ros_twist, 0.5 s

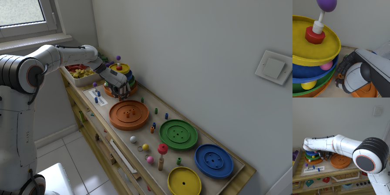R 600 327 48, 0 0 -100, 75 -66 0, 20, tips 21 46 176, 34 87 178, 9 87 178, -14 57 94, -30 56 85. Base. Camera 215 -412 663, 50 62 -61, 79 -61 2

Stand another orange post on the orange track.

twist: {linear: {x: 0.001, y: 0.000, z: -0.005}, angular: {x: 0.00, y: 0.00, z: 0.00}}
gripper: {position: 0.011}
thumb: {thumb_x: 0.000, thumb_y: 0.009, thumb_z: 0.000}
index: {index_x: 0.000, index_y: -0.010, index_z: 0.001}
middle: {middle_x: 0.000, middle_y: -0.012, middle_z: 0.000}
ring: {ring_x: 0.000, ring_y: 0.000, ring_z: 0.000}
little: {little_x: 0.000, little_y: 0.000, little_z: 0.000}
cmd_vel: {linear: {x: 0.000, y: 0.000}, angular: {z: 0.000}}
